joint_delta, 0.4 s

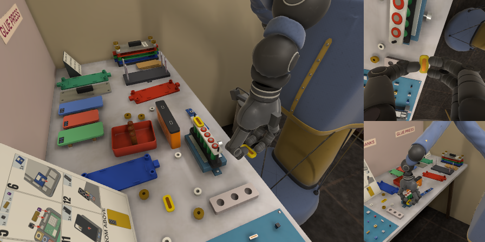R joints 132 -3 -108 108 -56 34 13, 549 242 96, 0 1 -100, -98 -19 0, 15, tips 0 -20 158, 15 17 160, -15 17 160. Torso joints 489. Camera 842 524 530, -26 -70 -66, -93 37 -2

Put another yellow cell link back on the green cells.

R527569481501471537493485t500504498i500496499m500497499
